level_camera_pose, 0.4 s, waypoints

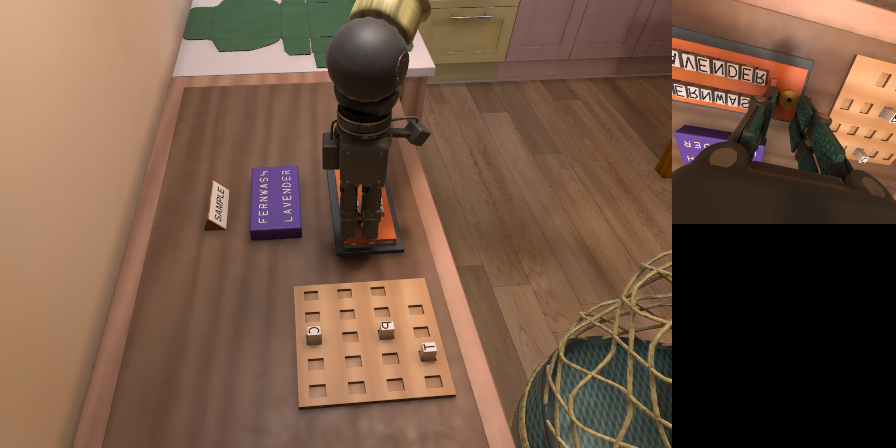R 36 496 520, 0 100 0, 1 0 -100, 27. Camera 555, 1 70 71, 100 -1 0
R509624380500600500501500400027

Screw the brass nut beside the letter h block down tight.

R509624379500600500517500401027
